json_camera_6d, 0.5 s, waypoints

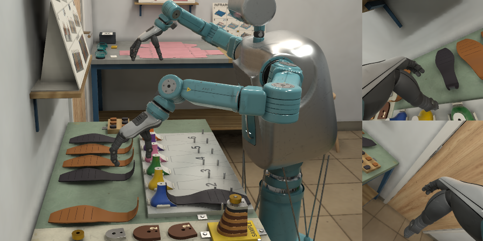R -144 -266 1998, -2 95 32, -99 2 -12, 96, tips 15 -12 123, 24 105 124, 6 106 125. L -134 101 1294, -8 89 44, 88 -14 45, 80, tips 15 1 124, 24 -94 125, 7 -94 125. Base. Camera 602, 2 -95 -32
{"right": {"position": [-0.144, -0.266, 1.998], "rotation": [0.118, 0.324, -0.939, -0.993, 0.021, -0.118], "gripper": 0.096, "thumb": [0.015, -0.012, 0.123], "index": [0.024, 0.105, 0.124], "middle": [0.006, 0.106, 0.125]}, "left": {"position": [-0.134, 0.101, 1.294], "rotation": [-0.468, -0.423, 0.776, 0.880, -0.144, 0.452], "gripper": 0.080, "thumb": [0.015, 0.001, 0.124], "index": [0.024, -0.094, 0.125], "middle": [0.007, -0.094, 0.125]}, "base": [0.000, 0.000, 0.000]}

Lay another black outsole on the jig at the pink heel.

{"right": {"position": [-0.144, -0.267, 1.998], "rotation": [0.118, 0.323, -0.939, -0.993, 0.020, -0.118], "gripper": 0.096, "thumb": [0.015, -0.012, 0.123], "index": [0.024, 0.105, 0.124], "middle": [0.006, 0.106, 0.125]}, "left": {"position": [-0.216, 0.102, 1.333], "rotation": [-0.970, -0.217, 0.112, 0.176, -0.307, 0.935], "gripper": 0.080, "thumb": [0.015, 0.001, 0.124], "index": [0.024, -0.094, 0.125], "middle": [0.007, -0.095, 0.125]}, "base": [0.000, 0.000, 0.000]}
